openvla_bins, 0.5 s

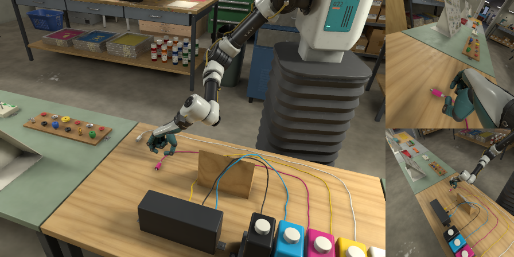R -114 96 1038, -12 95 30, -95 -19 23, 10, tips 17 29 106, 17 65 108, 7 44 74, -10 40 66, -21 39 60. Base. Camera 703, 3 -82 -56

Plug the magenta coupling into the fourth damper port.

124 146 128 128 128 128 25 128 128 128 128 128 128 128 128 128 128 128 128 128 128 128 128 128 128
